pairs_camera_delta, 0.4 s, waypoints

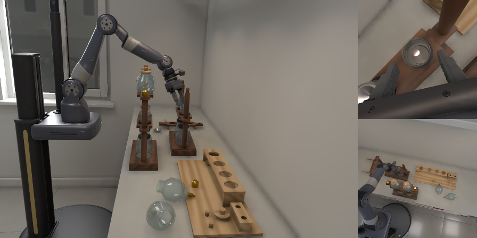R 13 -88 1447, 39 92 5, -42 22 -88, 65. Base. Camera 1399, 5 -96 -28

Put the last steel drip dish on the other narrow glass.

position x=-48 y=-43 z=+29 rotation rx=+2.2 ry=-4.0 rz=+3.8 grip=+11 | base forward=+0 left=+0 turn_left=+0.0
